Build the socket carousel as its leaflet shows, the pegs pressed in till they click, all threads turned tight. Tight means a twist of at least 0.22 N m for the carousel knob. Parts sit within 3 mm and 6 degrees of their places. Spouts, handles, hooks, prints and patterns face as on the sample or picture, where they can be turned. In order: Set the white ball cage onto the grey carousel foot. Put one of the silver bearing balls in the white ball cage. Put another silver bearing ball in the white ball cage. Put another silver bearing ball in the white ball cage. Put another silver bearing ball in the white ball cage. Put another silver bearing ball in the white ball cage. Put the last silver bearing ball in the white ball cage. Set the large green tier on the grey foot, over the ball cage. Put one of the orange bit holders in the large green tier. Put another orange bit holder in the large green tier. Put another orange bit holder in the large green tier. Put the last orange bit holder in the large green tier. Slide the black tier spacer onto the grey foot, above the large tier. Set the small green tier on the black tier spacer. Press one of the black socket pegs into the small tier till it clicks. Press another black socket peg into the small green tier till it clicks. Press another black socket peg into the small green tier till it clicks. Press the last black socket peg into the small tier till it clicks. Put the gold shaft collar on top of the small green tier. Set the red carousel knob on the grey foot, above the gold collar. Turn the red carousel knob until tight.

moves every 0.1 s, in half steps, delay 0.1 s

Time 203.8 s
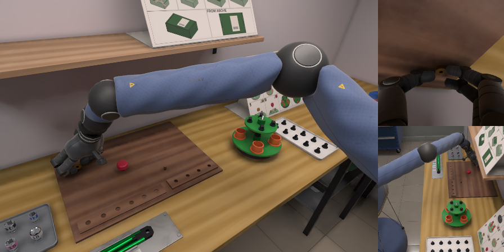C534 R414638395454586522439487422018t500478659i515518660m485517660e562542371

Rt500499500i500500499m500495500
R500498498i500500499m500495500
Rm500495500
Rm500495500
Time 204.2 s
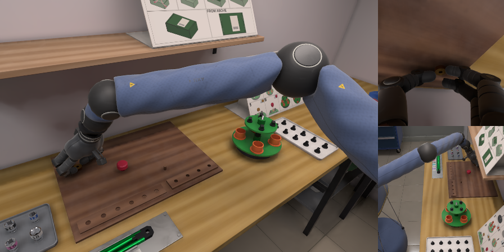C534 R414638395454586522439487422015t500477659i515518660m485512660e562542371

Rt500503499i500499499m500500499
Rt500506498i500497499m500499499
Rt500508497i500495498m500498498
R500494498i500493498m500496498
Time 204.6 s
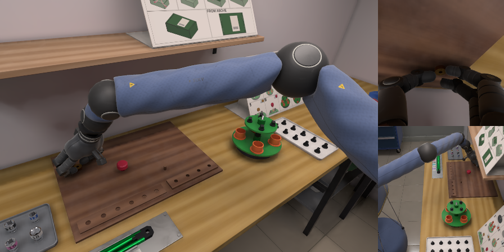C534 R414638395454586522439487422013t500479659i515519660m485509659e562542371

R500486498t500507497i500492497
R512476500t500507497
R533466507i500490496e529476508
R561460515i500490495m500499500e554466520
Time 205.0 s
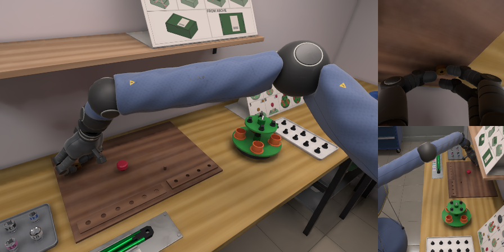C534 R416635396454586522439487422010t500480659i515520661m485506658e565539372

R584462520e576466535
R597466524e589470541
R603470525e595474541
R603472525e596476536
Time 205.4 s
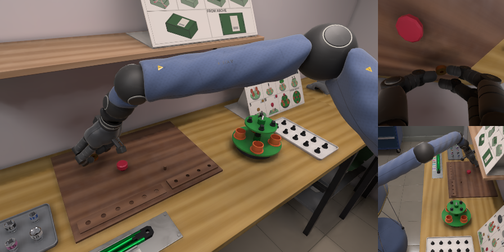C534 R433628400453585523439487422010t500480659i515520662m485505658e584531379

R603472523e596478532
R603474523e595480528
R603474525e597482526
R603476525e596486522
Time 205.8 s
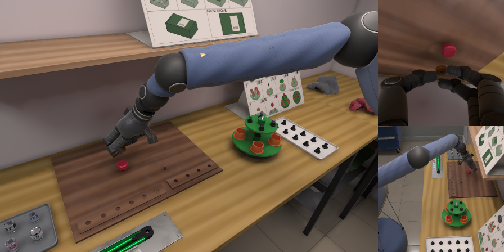C534 R455623406453585523439487422010t500480659i515520662m485505658e606526385

R603474525e600488520
R603474523e601490515
R603474523e599492512
R603474525e600494509
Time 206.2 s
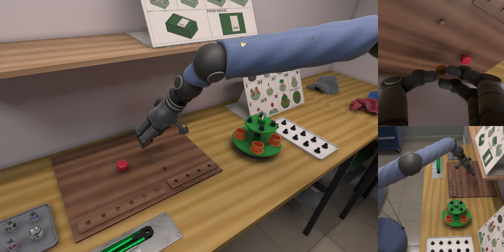C534 R477618411453585523439487422010t500480659i515520662m485505658e628523388

R601474526e600496505
R601472526e602498503
R603474523e601502499
R601472524e600504495
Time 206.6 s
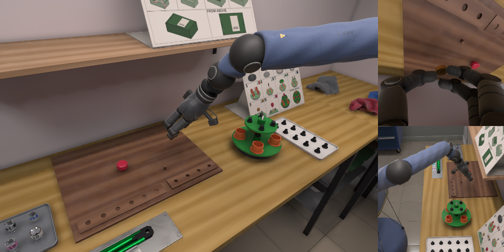C534 R499612417453585523439487422010t500480659i515520662m485505658e650521388

R601474526e600508493
R601472526e600508491
R603474525e599510487
R601472524e597514484
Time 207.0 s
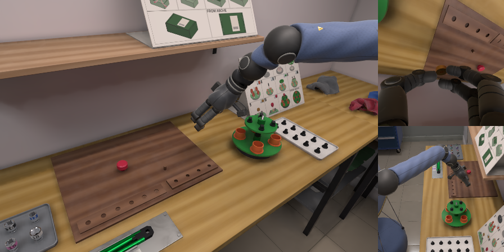C534 R522607422453585522439487422010t500480659i515520662m485505658e672523386

R601472524e594518482
R601472524e594518480
R601474526t500506497i500489494e592520478
R601474526e588524477
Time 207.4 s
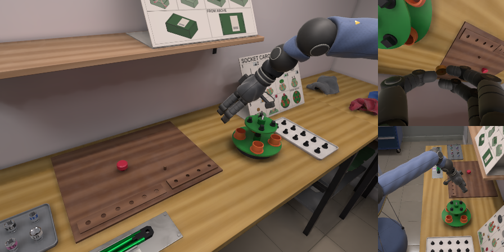C534 R543602428453585522439487422010t500480659i515520662m485505658e692526381

R601476524e587526475
R592484521e575526477
R578494519e562528483
R548502511e539522490
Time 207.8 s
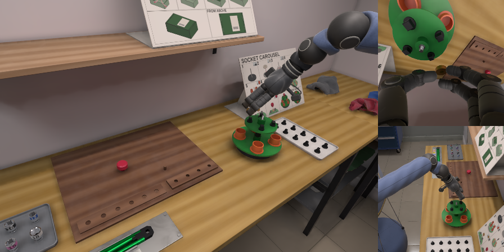C534 R564599433453585522439487422010t500480659i515519661m485505658e708532376

R521500505e520512497
Re504504501
hold
R499498496
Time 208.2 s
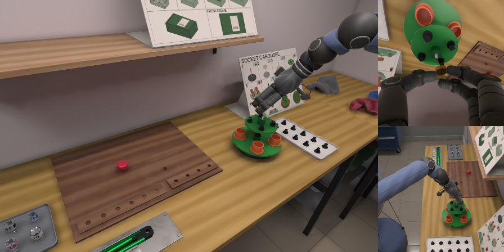C534 R569599435453586522439487422010t500480659i515519661m485505658e710533375

hold
hold
hold
R499496496
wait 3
R510500497498500502500
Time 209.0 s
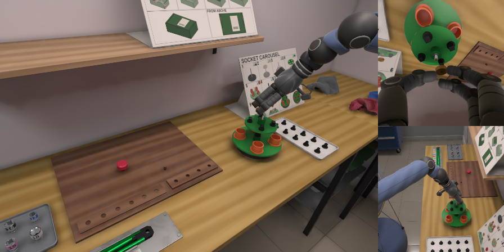C534 R569599434454586522439487422010t500480659i515519661m485505658e710533375

R521502495496500503500
R524502496
R518502497498500500500
R508512497
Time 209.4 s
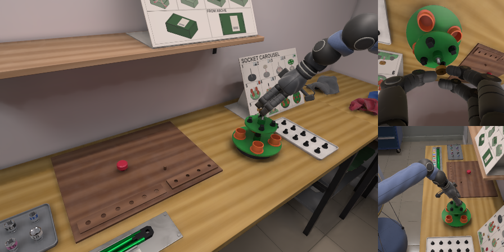C534 R573600434453586521439485422010t500480659i515519661m485505658e715536375

R502522498e508514503
R500524498e505512503
R499520496e507512503
R499514496
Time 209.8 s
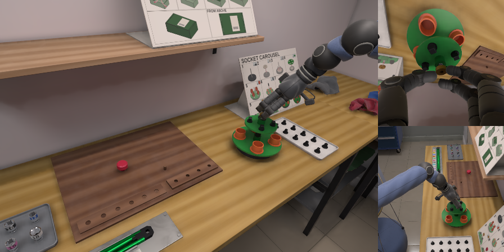C534 R574605434453586520439485422010t500480659i515519661m485505658e716538375

R499506496
hold
hold
Rt500504498i500491495
R499498496500498500500t500501500i500497499
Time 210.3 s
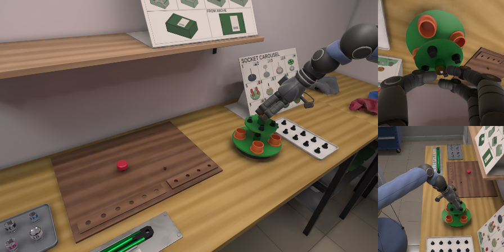C534 R574607434453586520439485422010t500480659i515519661m485505658e716538375

Rt500499500i500501500m500501500
R500496498500500500500t500498499i500503500m500502500
R498494498500502500500t500496499i500504500m500504500
R498492498t500493500i500508500m500514501
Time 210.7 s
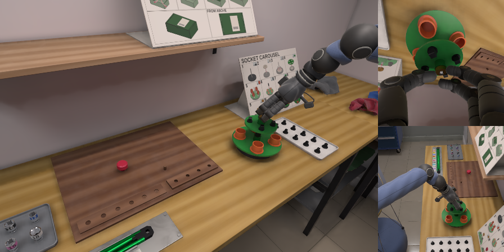C534 R574607434453586520439485422013t500478659i515521661m485506658e716538375

R499484496t500486500i500515501m500522502
R495474497m500523502
R474468490i500507499m500517501
R449470481e463472508
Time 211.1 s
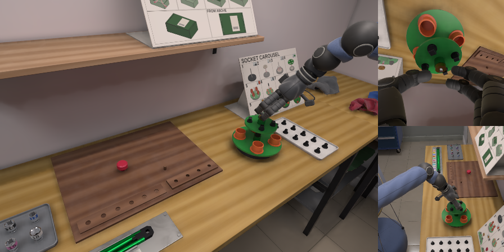C534 R573603434452586520439484422043t500466659i515534662m485528660e714536375

R421484473500500498500e436464518
R402500468499498496500e417462524
R394514465499498494500t500501500e405466528
R396518465497498494500e401472529
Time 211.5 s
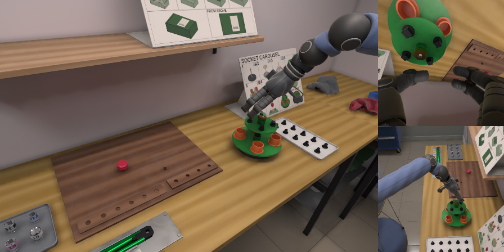C534 R556602428454587519439485422048t500464659i515534660m485534660e696527379

R395520463497498494500e397474527
R395522463497498494500e392476524
R394520465499498494500e388480521
R396520465499498492500e387486517
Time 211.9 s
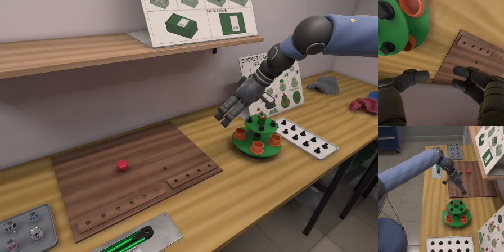C534 R533607421459590517439487422047t500465659i515534660m485534660e673520384

R396522465497498492500e383490513
R396522465497498492500e382492509
R396520465499498494500e382494507
R396520467499498494500e383500503
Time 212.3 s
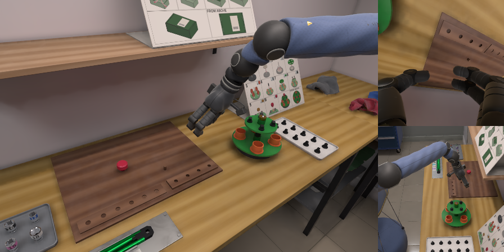C534 R511612415464592514440489421047t500465659i515534660m485534660e646517386

R396520467497498492500e380504497
R396522465497498492500e377508492
R394522465499498494500e379510488
R396522465499498494500e379514486
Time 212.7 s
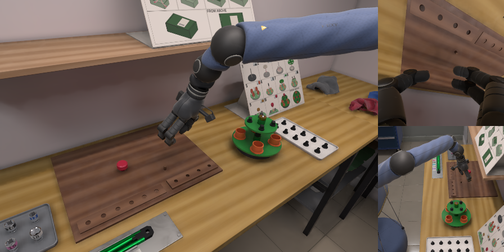C534 R489617408470595512440491420047t500465659i515534660m485534660e620518383

R396520465499498494500e380518481
R396522465499498494500e381522475
R398526467499498496500e385528473
R400528466499500496500e391532472
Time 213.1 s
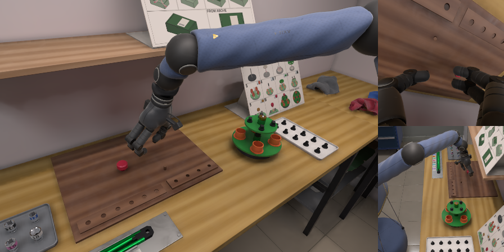C534 R467622401474596510441492420047t500465659i515534660m485534660e594521378

R417532474e412534481
R438532479e436532489
R468522487e467522497
hold
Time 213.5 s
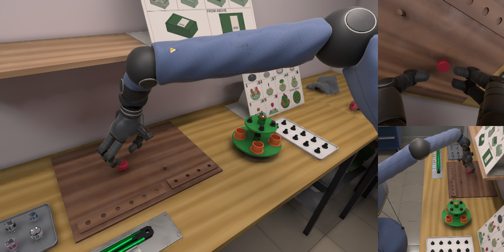C534 R451629396476597509441493420047t500465659i515534660m485534660e580526374

hold
hold
R498522500t500503500i500496500m500496501
R494542501t500504500
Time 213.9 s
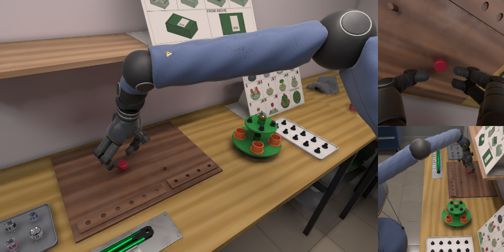C534 R450630396475596510441493420047t500465659i515534660m485534660e580527374

R494542501i500495500m500495500
R498524498t500506500i500495500m500495500
R500512498i500495500m500495500
Rt500504500i500495500m500495500
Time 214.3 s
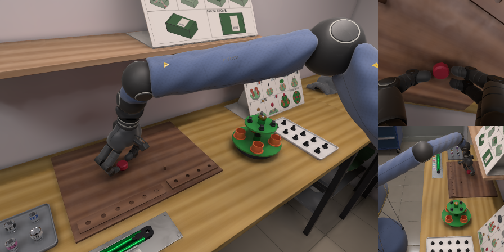C534 R450637396476597510441493420036t500470659i515528660m485528660e579531376

R498502498t500503500i500495500m500495500
Rt500497500i500500499m500495500
Ri500501500m500495500
Rm500495500
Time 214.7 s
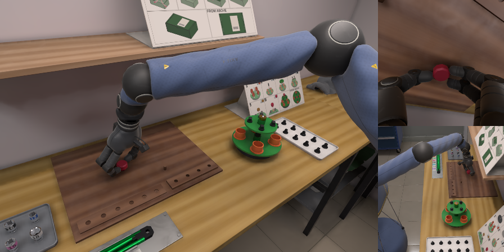C534 R450638397476596510441493420031t500471659i515526660m485522660e579531377

Rm500495500
Rm500495500
Rm500495500
Rm500495500
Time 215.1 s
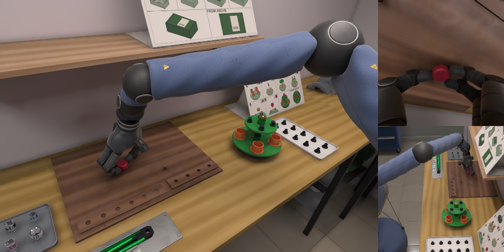C534 R450638397476596510441493420030t500469659i515527660m485517660e579532377

Rm500495500
Rm500494500
Rt500503500i500499500m500499500
Rt500506499i500498499m500499499
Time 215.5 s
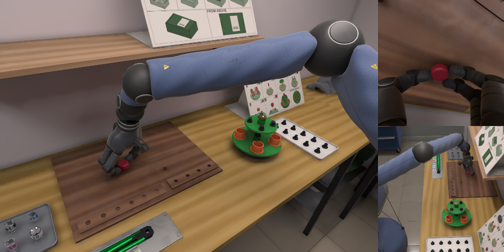C534 R450638397476596510441493420028t500469659i515527660m485512661e579532377

Rt500507498i500497499m500499498
Rt500505498
Rt500505499i500496499m500496498
Rt500505499i500495499m500495498
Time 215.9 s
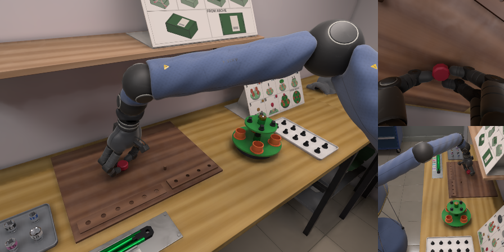C534 R450638397476596510441493420024t500473658i515526660m485512660e579532377

Rt500505498i500495498
Rt500506498i500494498m500494498
hold
Rm500495498
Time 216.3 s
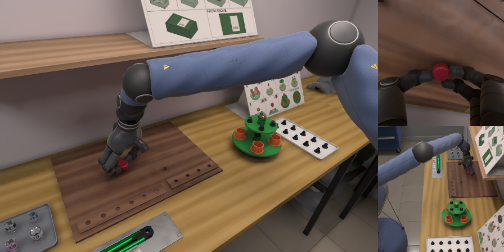C534 R450638397476596510441493420022t500474659i515525660m485511660e579532377

hold
hold
R499490496
R504480497
R521468505
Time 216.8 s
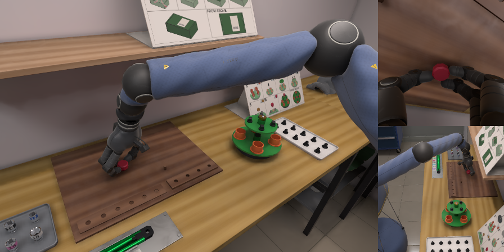C534 R450637396476596510441493420022t500474659i515525660m485510660e579531376

R542460514e542476508
R568456522e565470515
R587458528e582472520
R597462530e593476525
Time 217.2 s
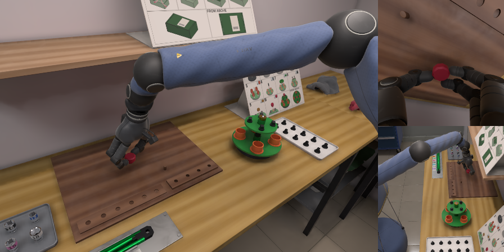C534 R460630400475596510441493420022t500474659i515525660m485510660e593524379

R600464532t500507497i500494498e594478522
R598466532t500508496i500493497m500495497e592480519
R598468532e591482515
R597468530e591484513
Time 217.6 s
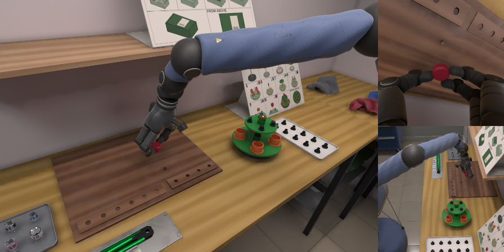C534 R481623407475596510441493420021t500474658i515525660m485510660e614519383

R597466530t500507497i500493498m500495498e590486509
R597466530t500508497e590488505
R598466532i500492497e591490503
R597468530e589492501
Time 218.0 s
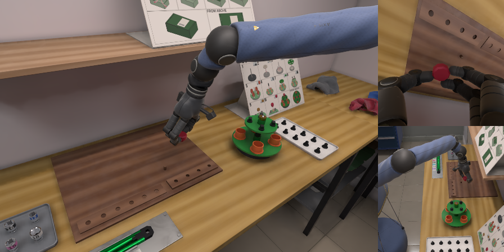C534 R503616414475596510441493420021t500474658i515525660m485510660e634516384

R597466530e589492497
R597466530e586494493
R597466530e586496491
R598468532e583498490
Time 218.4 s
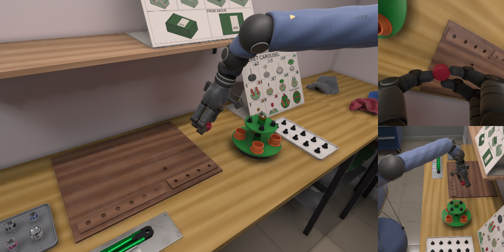C534 R524610421475596510441493420021t500474658i515525660m485510660e654514382

R598466532e581500488
R598468532e579500486
R595466530e578502482
R595468530500500500500e578518493
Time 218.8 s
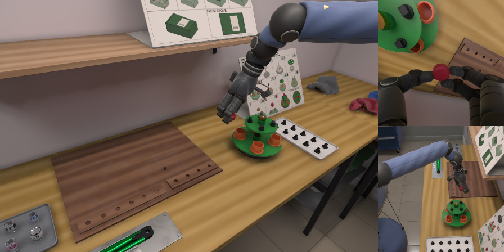C534 R545603428475596510441493420021t500474658i515525660m485510660e672514379

R593472531e577534503
R583484526
R564496521
R534498509
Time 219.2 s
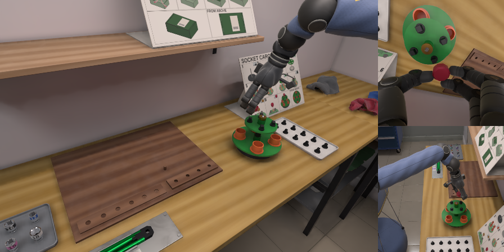C534 R564599434474596509441492420021t500474658i515525660m485510660e687519378

R508496501t500507497m500496498
Rt500505498i500494498m500497499
hold
R502498498500500498500
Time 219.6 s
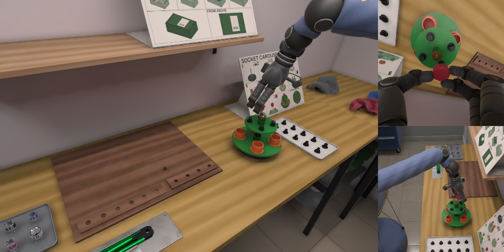C534 R567599435475596509441492420021t500474659i515525660m485510660e687519378

R512502496497500494500
R521506495495500493500
R523506493495500493500
R519504493495500495500
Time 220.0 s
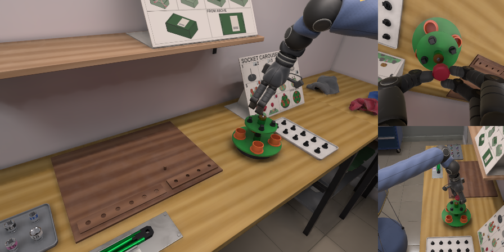C534 R570601435478597507441492420021t500474659i515525660m485510660e687519378

R509508495497500496500
R502512498
R500510498
R500506498
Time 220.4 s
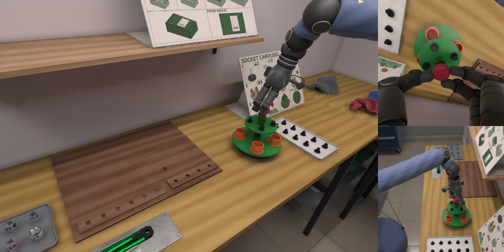C534 R572603434480598505441492420021t500474659i515525660m485510660e687520378

Rt500506498i500492497m500496498
Rt500507497
Ri500491496m500495497
hold
Rt500505498i500493497m500496498
Rt500502500i500498500m500499500
R500498498t500499500i500501500m500501500
Rt500498500i500502500m500502500
R499498496500500498500t500496500i500503500m500504500
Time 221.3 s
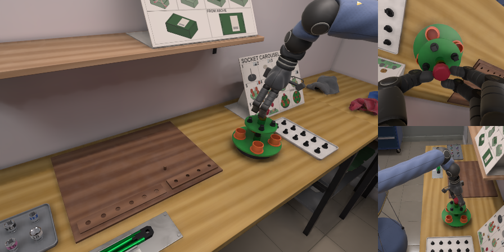C534 R572603434480598505441492420024t500473658i515527660m485511660e687520378

R503500495498500488500t500495500i500504500m500505500
R507502493495498479500t500492501i500510502m500519500
R509502491494498475500t500496500i500507502m500522500e422460493
R509500493494492475500t500499500i500503500m500522499e417452484
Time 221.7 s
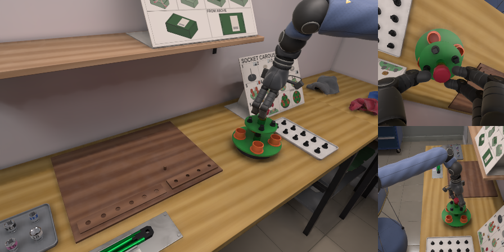C534 R574605434492600502441497420042t500466659i515535662m485526660e676514378

R505496495498460484500i500497499m500507500e439458481
R502496498501424494500i500496498m500499500
R502498498500404500500m500495500
R498498498500398500500e484480484
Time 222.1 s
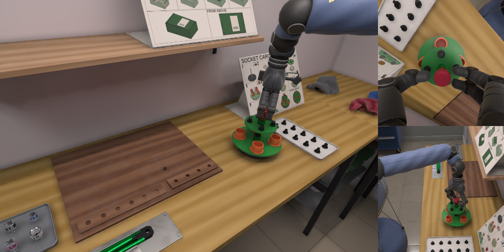C534 R575605433499600500483500401043t500467659i515532660m485533660e669507374

R497498496500398500500i500499500m500498500
R495494495502400500500e485478480
R497496496500400502500
R500496498500400502500e485478480
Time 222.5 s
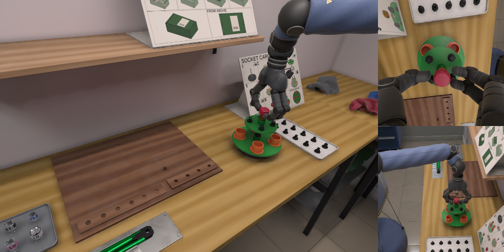C534 R574605433500600500555500416041t500467659i515531660m485531660e665502369

R502498498500400500500
R499496496500398500500
R497496496500400502500
R499498496500402502500e495494495
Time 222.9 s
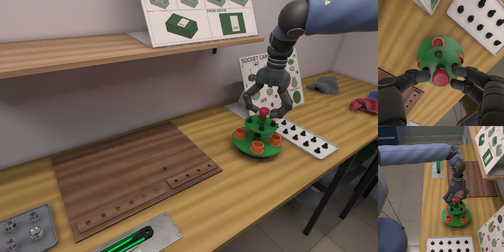C534 R574605433500600499597500475041t500467659i515531660m485531660e661496364

R499498496500404502500e498502502
R499496496500404502500e501504504
R499496496500404500500e499504504
R499496496500406500500e499504506
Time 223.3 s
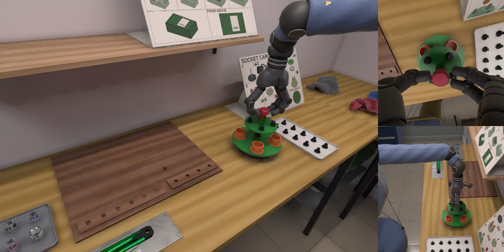C534 R574605433500600499590500544041t500467659i515531660m485531660e661496363

R499496496500410500500e499504506
R500498498500444500500
R500498498500480500500
hold
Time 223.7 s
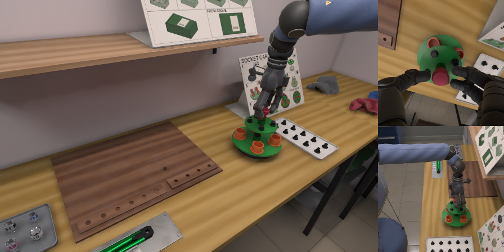C534 R574605433501600500563500577041t500467659i515531660m485531660e661496363

hold
R499496496500502500500t500504500i500496500m500496500e506510511
R499496496500504500500t500505500i500495500e509516517
R500498498500506500500t500505500i500495500m500495500
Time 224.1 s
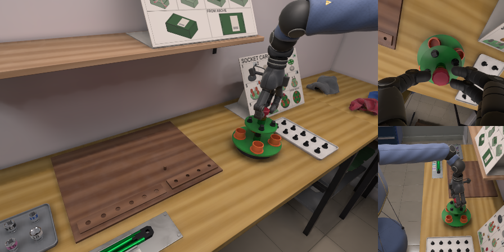C534 R574604433500600500564500577036t500470659i515528660m485528660e662497364

R498498498500508500500t500501500i500495500m500495500
R498496498500516500500t500498500i500495500m500496500
R500498498500528500500i500495500m500496500
R500498498502558500500i500495500m500496501
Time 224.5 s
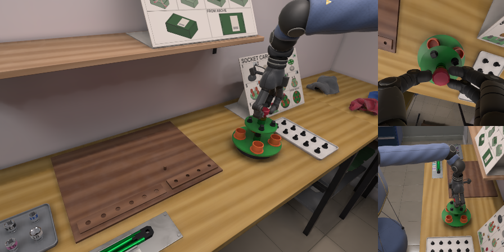C534 R574605433500600499573500568031t500470659i515523660m485523660e663499366

R500498498502586500500i500501500m500496500
R498496498500598500500i500501500m500495500
R498498498500602498500t500504499i500498499m500499499e506526525
R498498498500600498500t500507498i500495498m500497498
